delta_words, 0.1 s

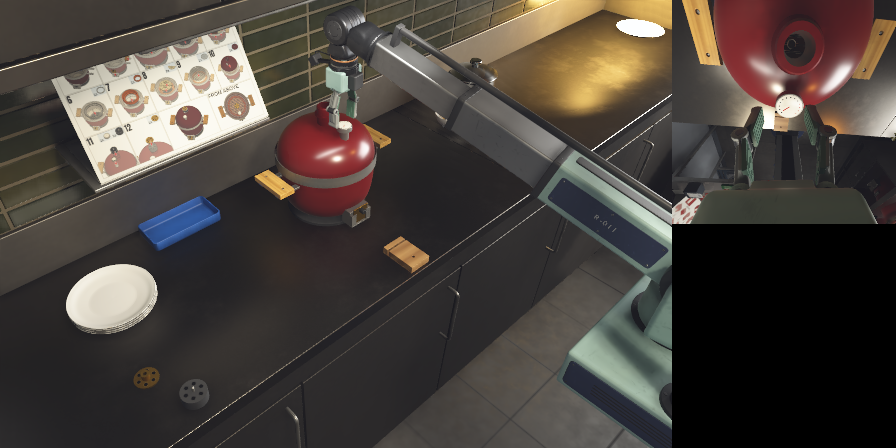R 17 716 1230, -1 100 1, 66 0 76, 53. Base. Camera 1028, 0 65 76, 100 0 0

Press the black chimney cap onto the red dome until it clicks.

R left 24 up 3 near 48 tipaway 0 B500500500
